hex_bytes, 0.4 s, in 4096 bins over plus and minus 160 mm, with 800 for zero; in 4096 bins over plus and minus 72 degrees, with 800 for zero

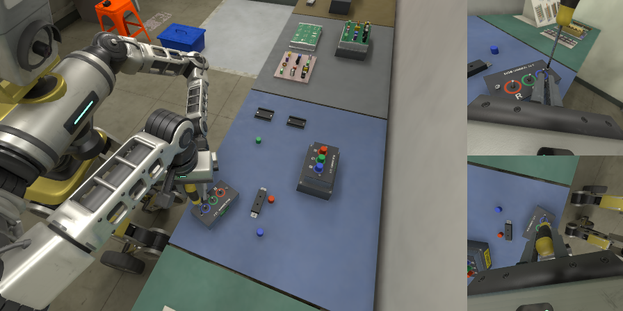R -116 507 266, 0 100 0, -100 0 -4, 24. L -117 637 315, 12 33 -94, -99 0 -12, 6. Base. Camera 1382, -4 81 58, 100 4 0

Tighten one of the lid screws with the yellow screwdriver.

8048007A87FE7FF58DFFF800800800800800800ED6800800800
